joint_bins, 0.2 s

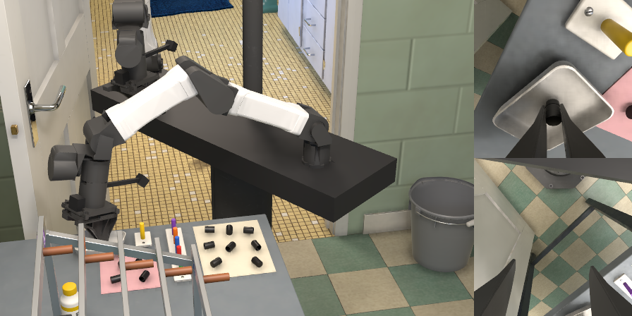R joints 46 15 91 72 89 43, 260 -49 202, 2 5 -100, -5 100 5, 75. L joints 24 63 52 51 97 25, 538 91 23, 27 2 -96, -3 100 1, 15. Camera 1362 1291 1006, -63 -61 -48, -69 73 -1

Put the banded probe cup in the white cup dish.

128 128 128 128 128 128 255 128 128 128 128 128 128 105
